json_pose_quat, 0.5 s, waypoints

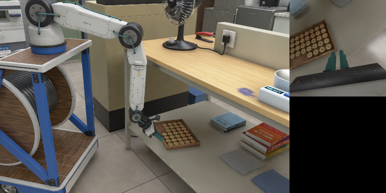R 816 81 327, 62 24 -75, 29 -96 -6, 13. Camera 986 -1183 1185, -19 89 -42, 98 22 2
{"arm": {"position": [0.816, 0.081, 0.327], "rotation": [0.081, -0.926, -0.126, -0.346], "gripper": 0.013}}

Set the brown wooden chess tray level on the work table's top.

{"arm": {"position": [0.838, 0.120, 0.288], "rotation": [0.082, -0.909, -0.213, -0.350]}}
